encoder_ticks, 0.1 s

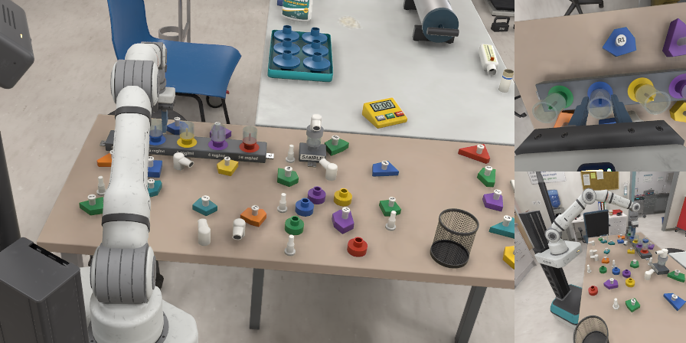R joints -35 49 64 0 66 6, 623 387 72, 2 0 -100, 48 -88 0, 40. Torso joints 555. Base. Camera -646 -695 1109, 70 41 -58, 54 -84 5
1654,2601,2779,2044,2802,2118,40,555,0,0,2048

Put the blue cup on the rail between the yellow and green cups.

1653,2602,2775,2041,2808,2120,55,555,0,0,2048
